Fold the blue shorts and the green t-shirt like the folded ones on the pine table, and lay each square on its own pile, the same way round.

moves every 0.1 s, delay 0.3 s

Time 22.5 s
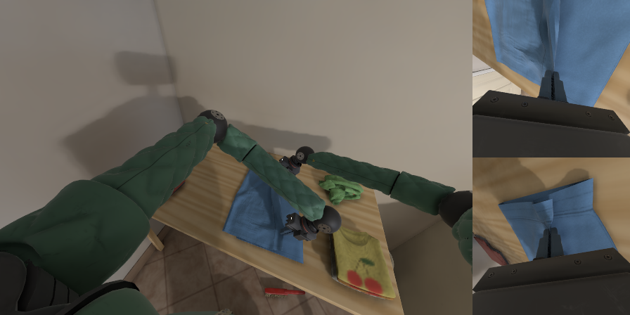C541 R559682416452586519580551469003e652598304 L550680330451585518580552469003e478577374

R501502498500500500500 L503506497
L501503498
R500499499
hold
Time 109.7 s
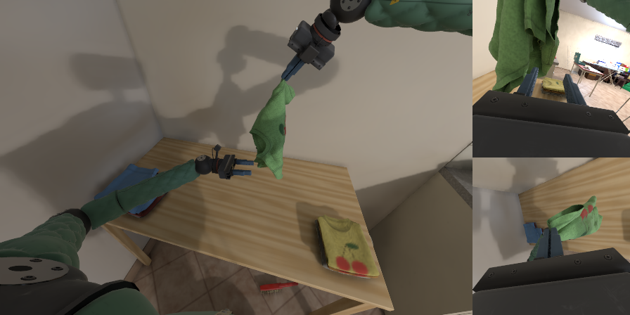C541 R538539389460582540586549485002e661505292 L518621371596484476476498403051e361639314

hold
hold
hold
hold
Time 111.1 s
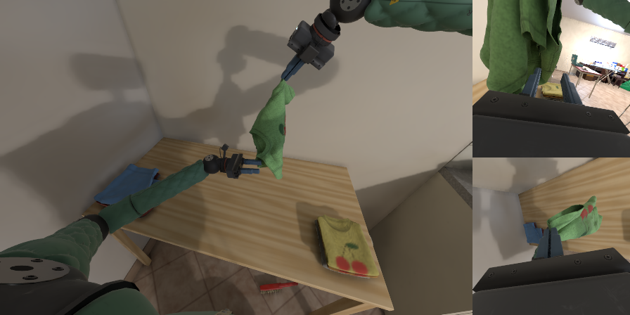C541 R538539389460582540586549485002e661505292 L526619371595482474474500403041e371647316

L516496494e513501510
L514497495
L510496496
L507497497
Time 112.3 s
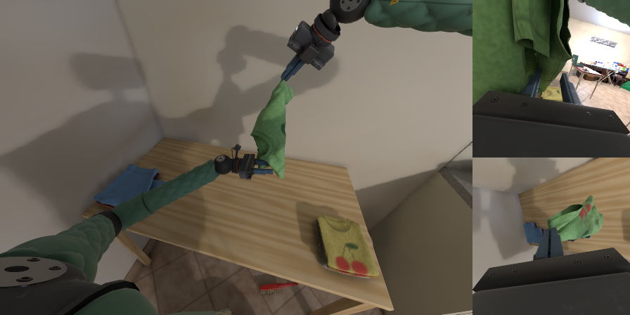C541 R537540389460582540586549485002e661505292 L537617368595482474474501403038e377648320

L502498497500500500493
L505498496500500500485
L506497496
L506497496500500500489
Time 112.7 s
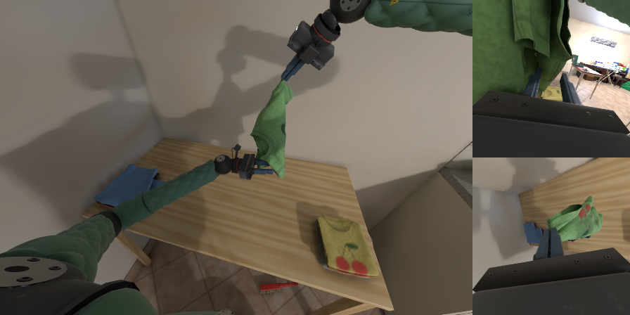C541 R537540389460582540586549485002e661505292 L537617368595483474474501403038e377648320

L504498497
L503498498
L502498499
hold
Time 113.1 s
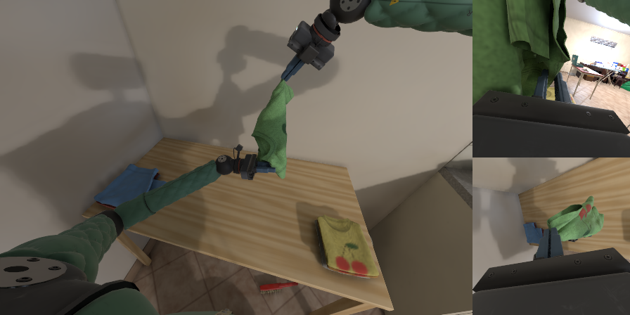C541 R537540389460582540586549485002e661505292 L540617367595482474474500404014e379649321

hold
L500499499500500500493
hold
hold
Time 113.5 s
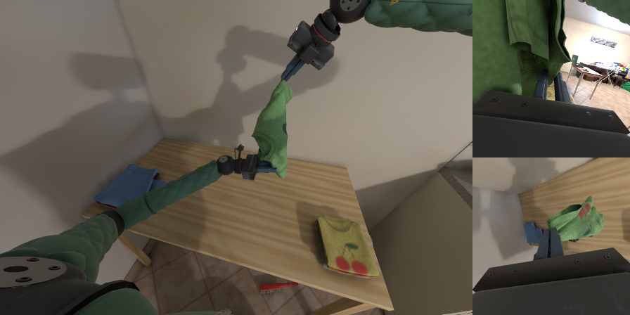C541 R537540389460582540586549485002e661505292 L540617367595482474474500404014e379649321

L501498498
L501498498500500500495
hold
hold
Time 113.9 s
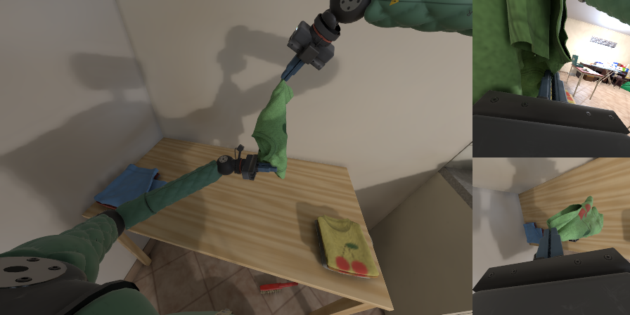C541 R537540389460582540586549485002e661505292 L541617367595482474474500404005e379649321

hold
hold
hold
hold
hold
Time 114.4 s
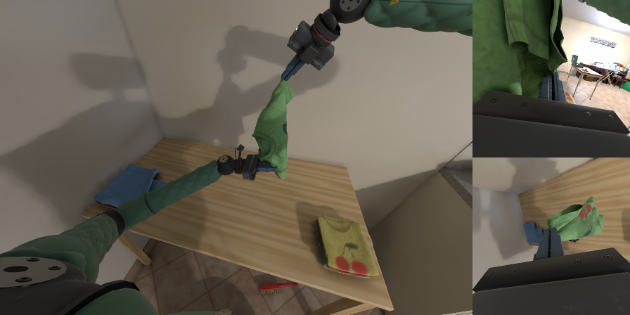C541 R537540389460582540586549485002e661505292 L541617367595482474474500404003e380649321

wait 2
R503499497499501501500 L497497500501499502500
R506499496498502503500 L493496501502499503500
R510499494497503504500 L488493502503498505500
R513500492496503506500e509510493 L485491503504497507500e480474513
R518501489494504507500 L480488505505497510500e472462517
R521502488492505508500 L476486507506497511500e470456517
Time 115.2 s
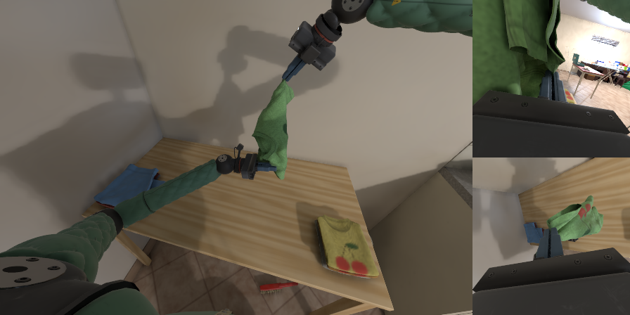C541 R539540389458582539584551483002e663507290 L539616367596485475475501403003e376645322

R523503487491506509500 L474484508507496513500
R523505487491506510500 L474484509507495513500
R522506487491506511500 L475483508507495513500
R520508487491506510500 L476483507507496513500
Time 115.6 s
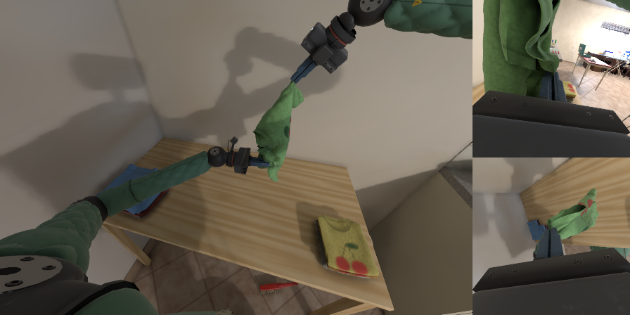C541 R547541385452581535577557472002e669511283 L530611370598501479479505402003e362626328

R519508488491506510500 L476482508507496514500
R517508489491506510500 L478482507507496514500
R515508490491506510500 L480482506507495514500e488458508
R514510490491506510500 L482481506507495513500e490461507
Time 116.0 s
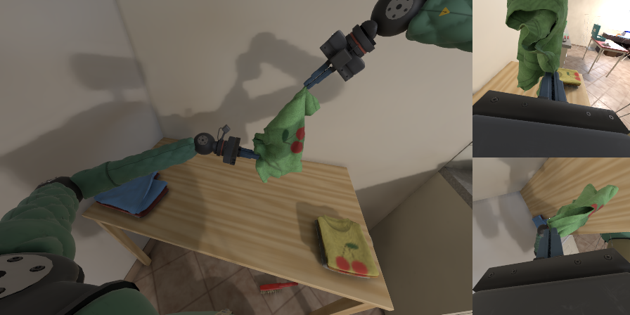C541 R556545380443577528564564457002e676520275 L518604374596524488485512402003e350605331

R511510491491506510500 L485482506507496513500
R509510492491506510500 L487481505507496513500
R506510493491506510500e505514495 L489481504507495514500
R504511493491506511500e505515495 L490480504507495514500
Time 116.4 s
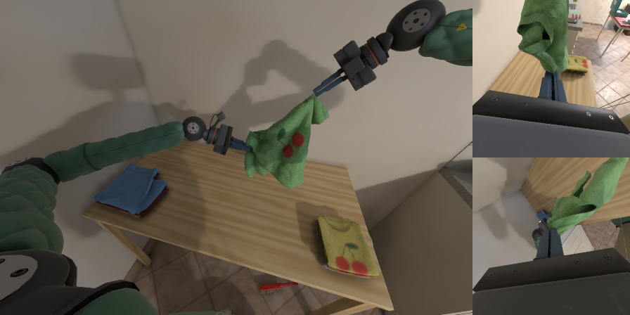C541 R561549377435572525552565445002e681527269 L511598377592540496488518402003e344588333

R502513493491506511500e505515495 L491480504507496514500
R502514494491506510500e504518498 L492479505507496513500
R502515494491506510500e504517497 L492478504507495513500
R502517494491506510500 L492478504508495514500
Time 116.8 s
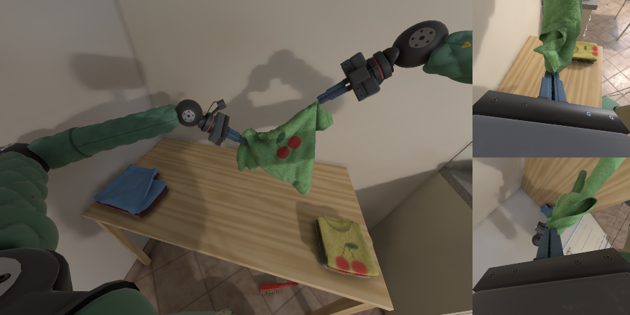C541 R564554374427565522537564432002e684532265 L507590380582557507490525404003e344579336

R502518494491507510500 L493478503508495514500
R502520495491507510500 L494477504507495513500
R501521495491506510500 L493477504507495513500
R500522495491506510500 L493477504507496513500
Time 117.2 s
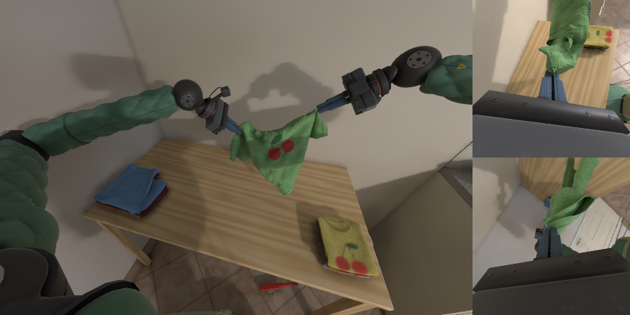C541 R564561372420557520522558422002e687539261 L503582382569570518491533406003e347571341

R500524495491506510500 L494476504507496514500
R500524495491506510500 L495476504507496513500
R500525496491506510500e501517499 L495476504507495513500
R499524496492506509500e501517500 L495477503507495512500e520479518
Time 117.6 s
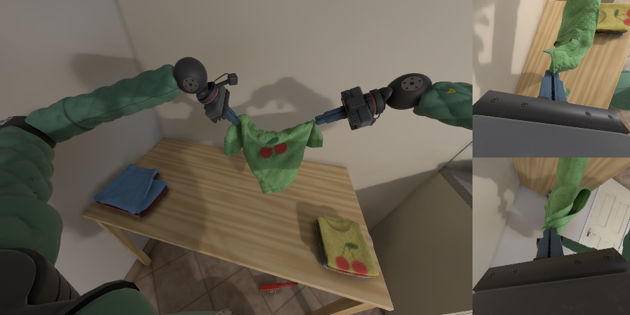C541 R565570371415548521506549413002e688547258 L500573384553580530490541409003e353563348

R499520497493505508500e500517501 L496480502506496511500e517479514
R498516497495504506500 L497483501504498509500e517483512
R498512498496503504500 L498489501503498506500
R498508498497502503500 L498491501502498504500
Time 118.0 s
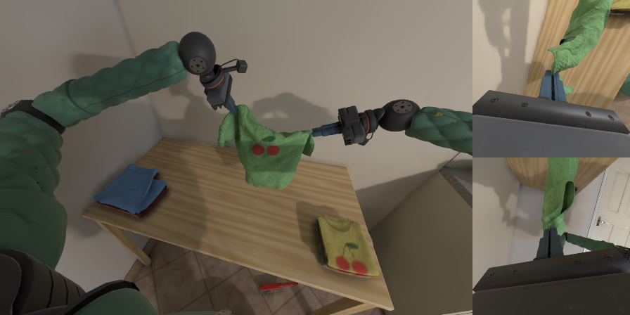C541 R565581370411539523493538408002e689553255 L498564386536584540488547413003e360554354

hold
hold
hold
hold
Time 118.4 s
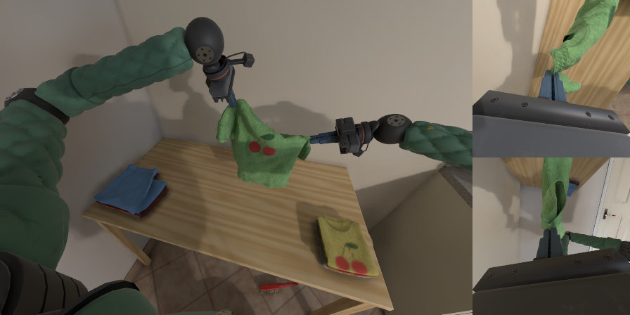C541 R564586369409534524487532406002e689556254 L498560387527585544486549414003e363550356

L498498498
R498499499 L497498499
L497498499501500500500
R498498499
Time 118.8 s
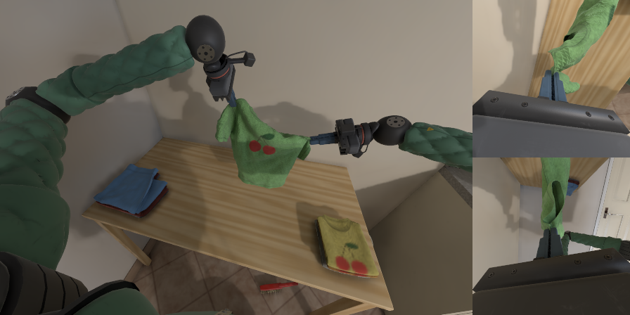C541 R564586369409534524487532406002e690556254 L498560387527585544486549414003e363550356

R498498499
hold
hold
hold
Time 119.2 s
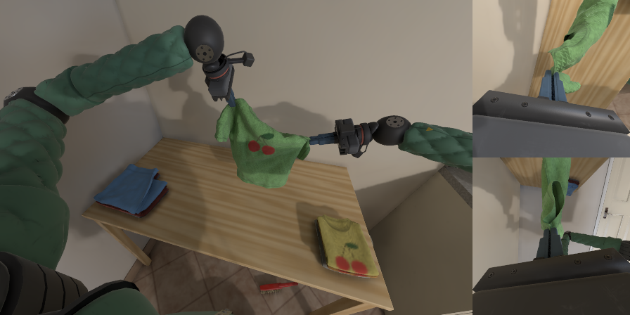C541 R564586369409534524487532406002e689556255 L497559387527585545486550414003e362550356

hold
hold
hold
L499499499
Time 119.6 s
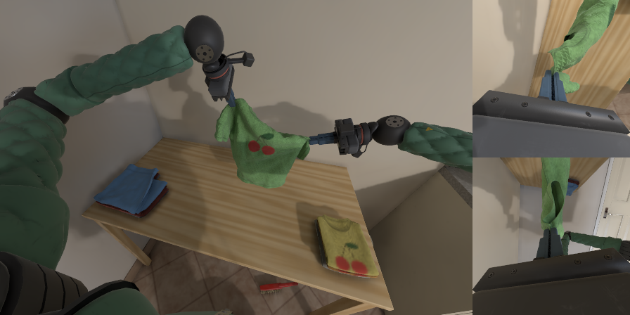C541 R564586369409534524487532406002e689556255 L497560387527585545486550414003e362550356

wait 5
R498501499500500501500
R497505499499500502500
R495509500498501503500
R493513501498501503500
R490518502497501504500
R488520502497501505500
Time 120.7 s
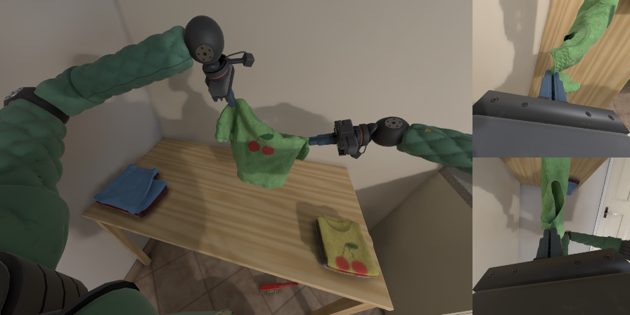C541 R563587369409533524486531406002e689558255 L497560387527585545486550414003e362550356

R487522502496501506500
R486522502496501507500e493523515
R485522503496502507500
R484521503496502507500
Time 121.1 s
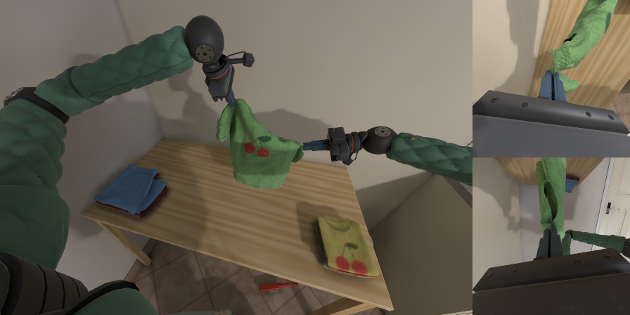C541 R559595370407528524483526405002e688566259 L497560387527585545486549414003e362550356

R483520503496501507500
R483517503496501506500
R482517504496501506500
R480517504496501505500
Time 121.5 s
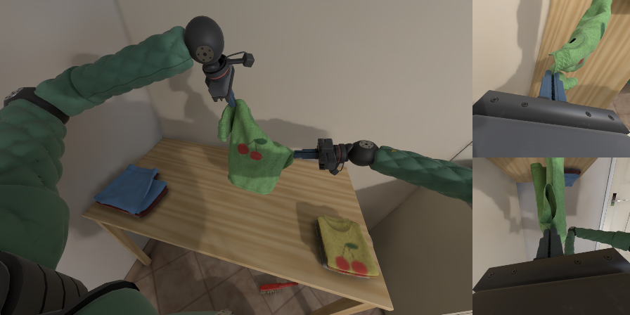C541 R553605372405520524479518404002e685575263 L497560387527585545486549414003e362550356

R477518505497501505500
R474517506498501504500e484525522
R473516506497501504500e483523523
R473515506497501504500e483524521
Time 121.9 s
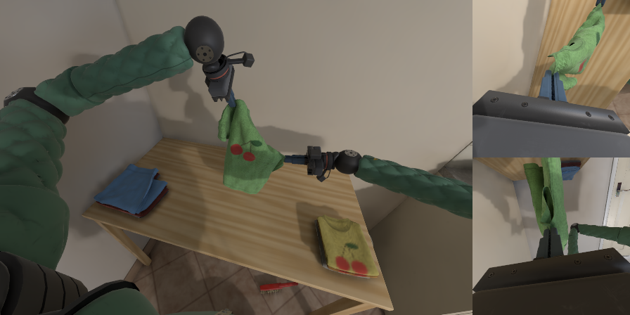C541 R544614374404513524477510403002e681585269 L497560387527585545486549414003e362550356

R475514505497501504500e482527518
R478512504497501504500e483525515
R483508503497501505500e485522512
R487505503498501504510
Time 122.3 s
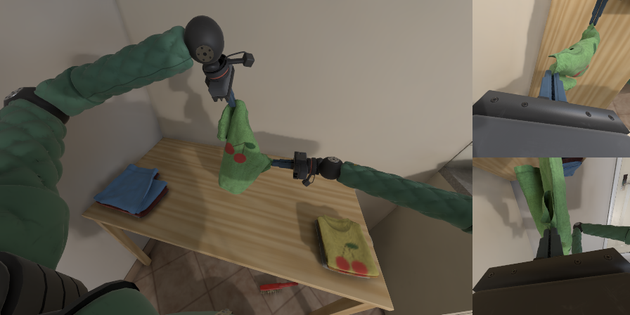C541 R535620377403509525476506403002e675595275 L497560387527585545486549414003e363550355

R493503501499501503508
R496500500500500501517
R499500499
R499499499500500500522
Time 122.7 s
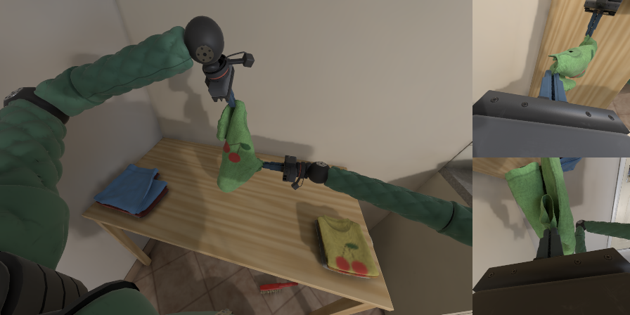C541 R528624379403504526474501403012e671601278 L497560387527585545486549414003e363550355

hold
R499499499500500500509
hold
R501499499
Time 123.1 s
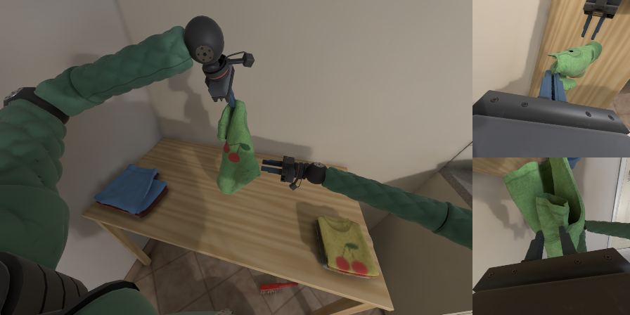C541 R527624379403504526474500403032e671602278 L497560387527585545486550414003e363550355

R504498497
R508497496500500500504
R514496494
R519496492
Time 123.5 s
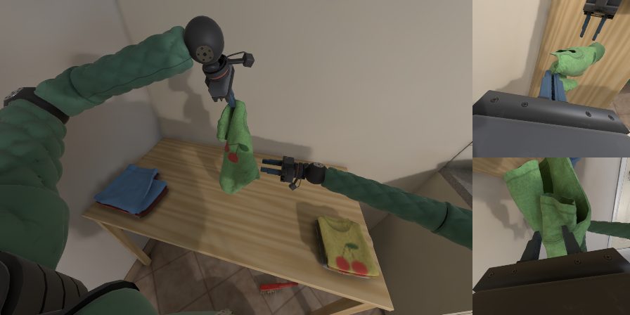C541 R527625379403504526474500403041e671602278 L497560387527585545486549414003e363550355

R525496491
R528495490500500500503
R531494489e512492481
R531494489e511491482
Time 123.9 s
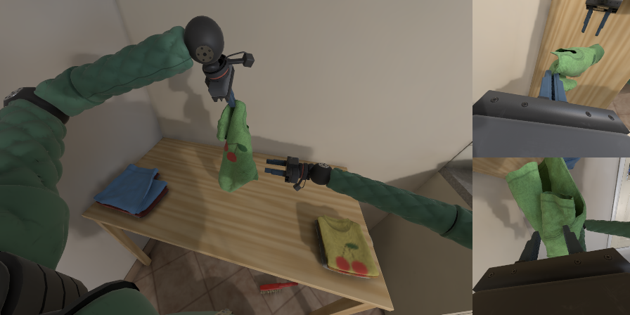C541 R533624377403504526474500403045e675600272 L497560387527585545486549414003e363550355

R528494490e509493483
R523495492e507495486
R517496493e504498491
R510497495e502499496
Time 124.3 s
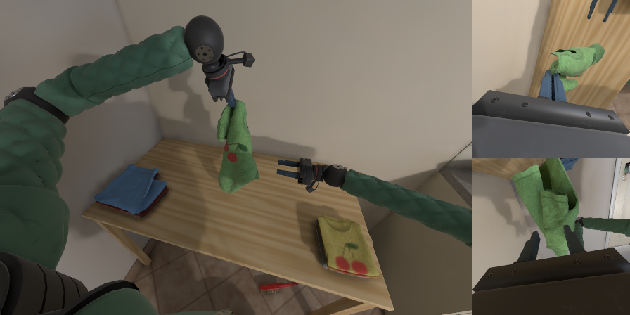C541 R546622373403504526474500403048e680596263 L497560387527585545486550414003e362550355

R505498497
hold
hold
hold
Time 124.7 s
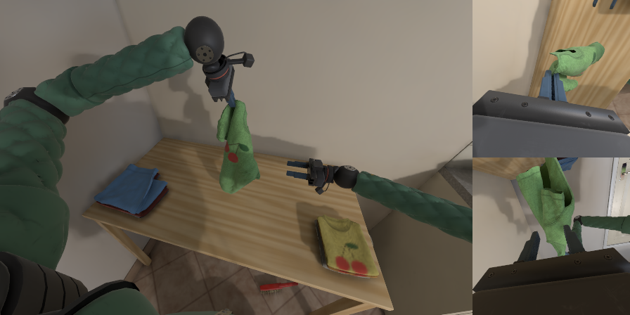C541 R552621371403504526474500403048e682594259 L497560387527585545486550414003e362550356

hold
hold
hold
hold
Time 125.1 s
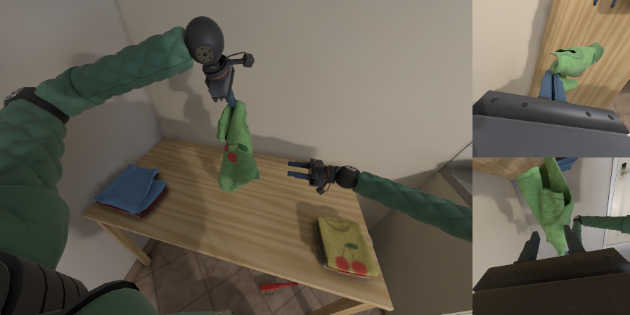C541 R553621371403504526474500403048e682595259 L497560387527585545486550414003e362550356

hold
hold
hold
hold
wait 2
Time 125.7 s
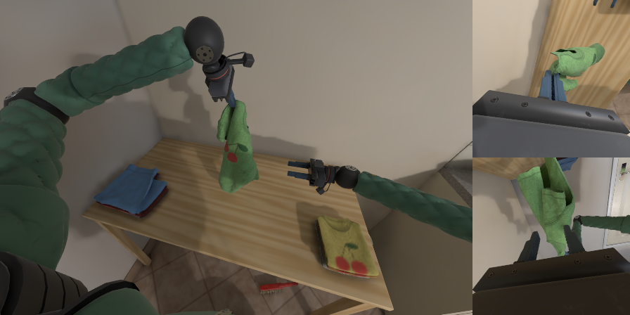C541 R553621371403504526474500403048e682595259 L497560387527585545486549414003e362550356

L500499499500502500500
L500499499500504501500
L499499499500506502500
L499499499500509503500
L499500499500511504500
L500501498500513505500
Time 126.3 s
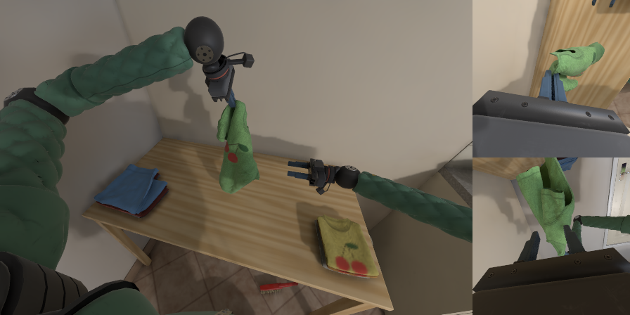C541 R553621371403504526474500403048e682595259 L497560387528586544482549415003e362551355

L500501498500515505500
L500501499499516505500
L499501499499516505500
L499501499500516506500
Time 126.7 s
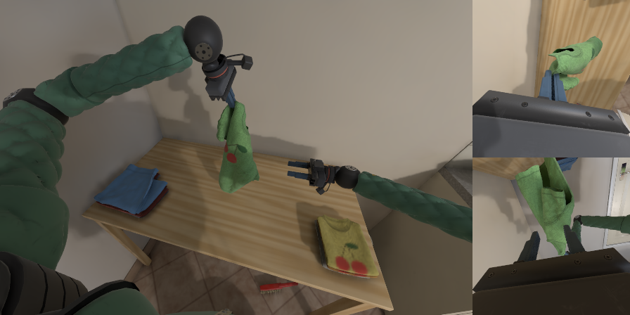C541 R553621371403504526474500403048e682595259 L498561387529587539465547419003e362551355

L499500498500516506500
L500500498500517506500
L500500498499517505500
L500501499499516505500
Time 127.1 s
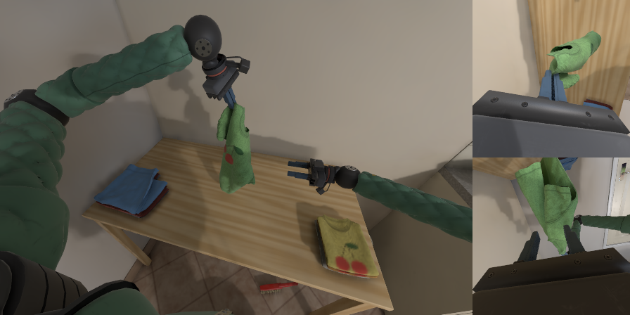C541 R553621371403504526474500403048e682595259 L497562387530590531444543429003e362552355

L499501499500516505500
L499501499500516506500
L499500499500516506500e507497505
L499500498500516506500
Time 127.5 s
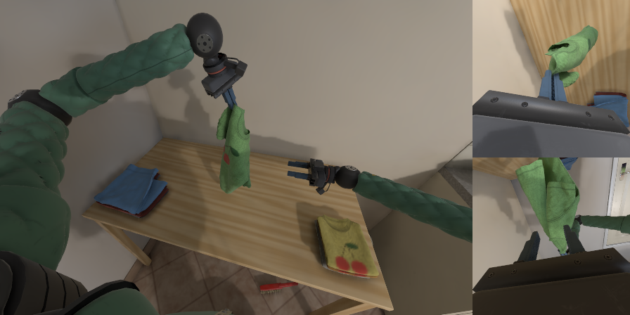C541 R553621371403504526474500403048e682595259 L498563387529593522424537447003e364552356

L499500498500516505500
L499501498499516506500
L499500499499516506500
L499500499500516506500
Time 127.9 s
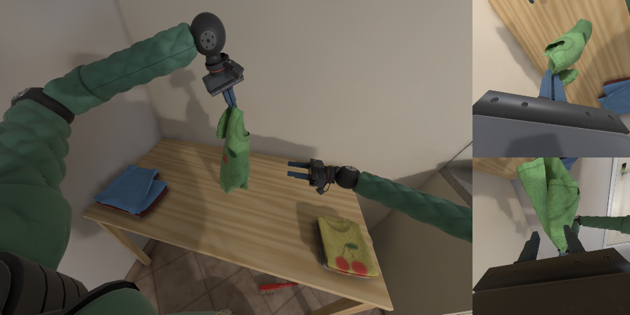C541 R553621371403504526474500403048e682595258 L497564387526595516412530464003e365551358

L499501498500516505500
L499500498500516505500
L499500498500516506500
L500500498500517506500
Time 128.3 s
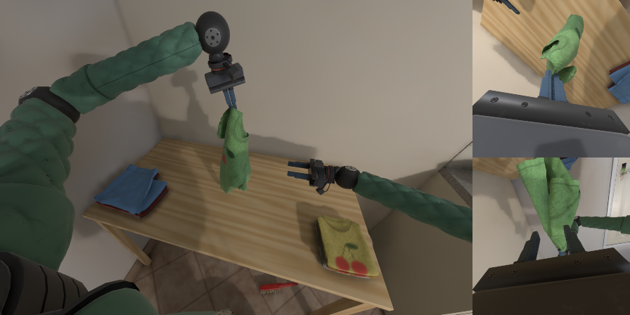C541 R553621371403504526474500403048e682595258 L497565387521597510404522485003e368551360

L500500499499517506500
L499500500499516506500
L499500499500516506500
L500500498500516506500e513496507
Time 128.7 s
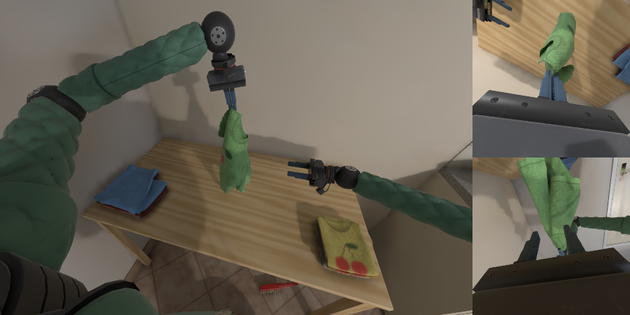C541 R553621371403504526474500403048e682595258 L497565387514599504402513512003e372551362

L499499498500516505500e508489504
L499499499500515505500e507484503
L499498499500513504500e507487503
L499499499500510504500e508487503
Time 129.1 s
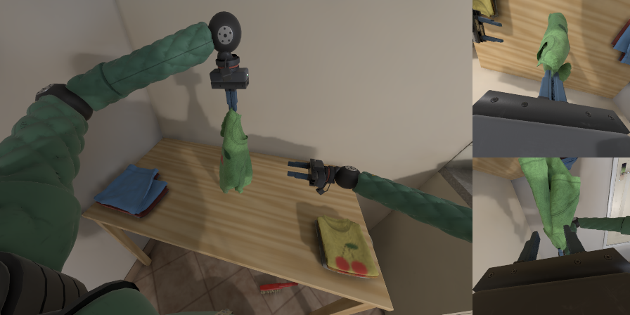C541 R553621371403504526474500403048e682594258 L497566387507600501405506531003e375548364

L499499499500507503500e504486501
L499498499500505502500
L499498499500503500500e503495501
hold
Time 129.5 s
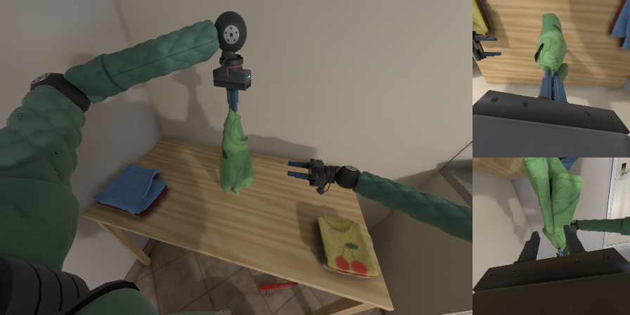C541 R553621371403504526474500403048e682594258 L497566387501600501412500547003e376541364

hold
L499499498
hold
hold
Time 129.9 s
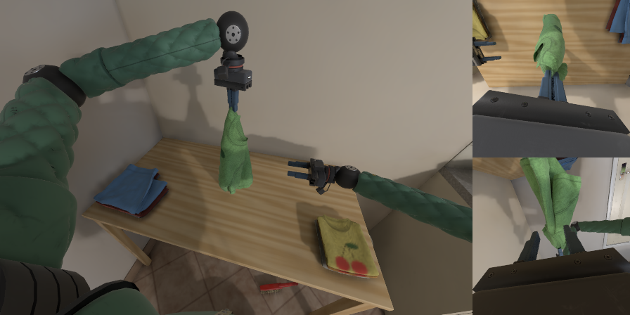C541 R553621371403504526474500403048e682594258 L497566387500600500413500550003e376539363

hold
hold
hold
hold
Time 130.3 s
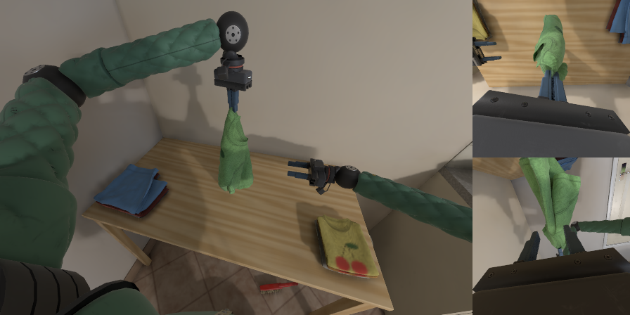C541 R553621371403504526474500403048e682594258 L497566387500600500413500550003e376539363

hold
hold
hold
hold
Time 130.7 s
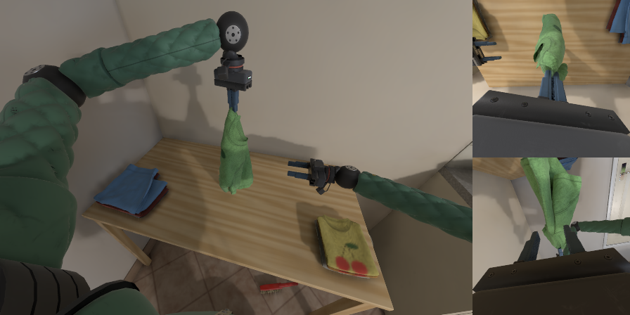C541 R553621371403504526474500403048e682594258 L497566387500600500413500550003e376539363

hold
hold
hold
hold
hold
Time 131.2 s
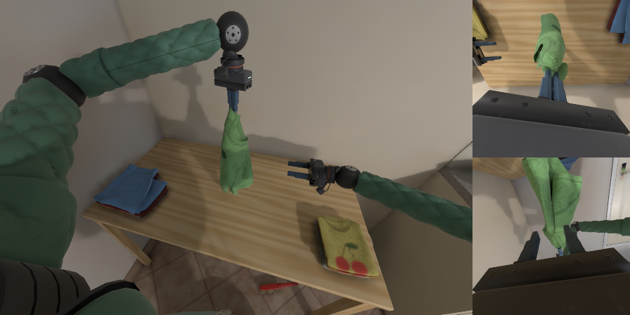C541 R553621371403504526474500403048e682594258 L497566387500600500413500550003e376539363

hold
hold
hold
hold
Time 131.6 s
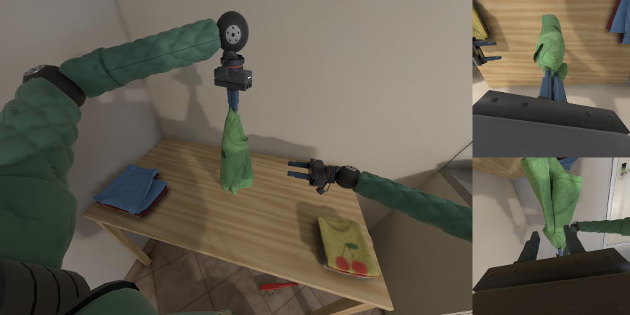C541 R553621371403504526474500403048e682594258 L497566387500600500413500550003e376539363

hold
hold
hold
hold
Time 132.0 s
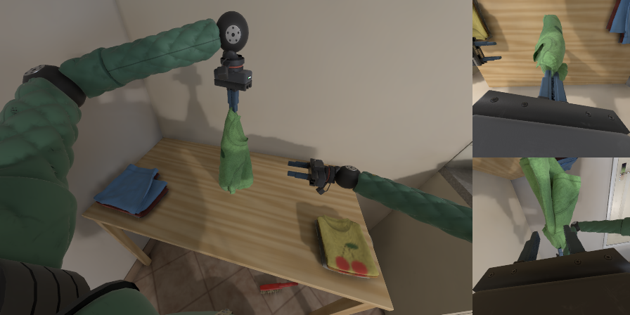C541 R553621371403504526474500403048e682594258 L497566387500600500413500550003e376539363

hold
R497498499 L499498499500501500500
R494498500 L499498499500502500500
R490497500 L499499499500504500500
R487497500500499500497 L499499499500505500500
R484496500 L499499499500506500500
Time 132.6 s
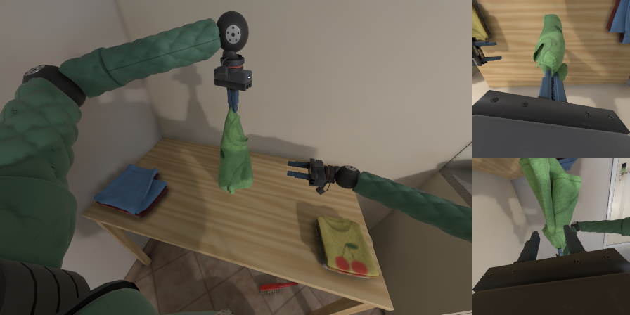C541 R552621371403504526474500403048e682595259 L497566387500600500414500551003e376539363

R481495501500499500500 L499498499500507500500
R478495501500498500500e491503521 L499498499500509500500
R477495501500498500496e490502522 L499498498500509500500
R477495501e490503521 L499499498500509500500
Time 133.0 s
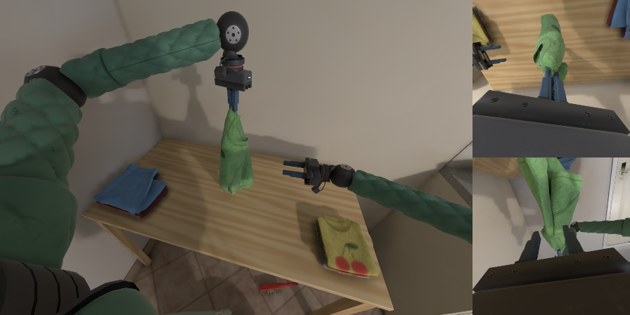C541 R546620371403504524476500403045e680596263 L497566387500600500419500558003e376540363

R478495501500499500500e489505520 L499499499500509500500
R478496501500498500500e489504521 L499499499500509500500
R478495501500498500495e488503522 L499498499500509500500
R478496501e488503521 L499498498500509500500
